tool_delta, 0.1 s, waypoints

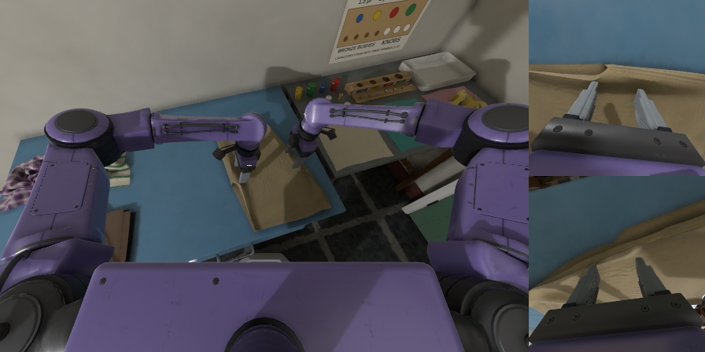R 104 591 392, -23 97 -7, 29 0 -96, 60. L -82 591 333, -23 97 -8, -29 1 96, 61. Base. Head 0 62. Camera 1432, 0 88 47, 100 0 0

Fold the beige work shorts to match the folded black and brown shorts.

R504500516500500500500 L496500516500500500500 B500500500 E498500
